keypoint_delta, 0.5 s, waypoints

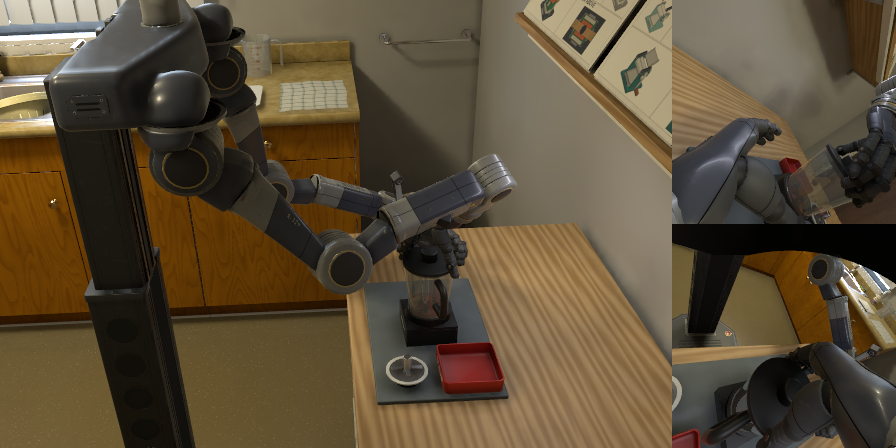R 151 753 1144, 1 100 0, -76 1 65, 96, tips 14 -12 123, 21 103 125, 4 100 125, -12 97 122, -28 104 103. L 173 804 1269, -15 0 -99, -99 0 15, 96, tips 15 18 120, 21 -112 121, 4 -112 122, -12 -112 118, -28 -110 99. Base. Camera 929, -2 50 87, 100 4 0

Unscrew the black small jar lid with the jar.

R503503496513500573482498431t503537504i499481504m501487500r500497500l500500500 L500500500t500499500i500500499m500500500r500500500l500500500 B500500500
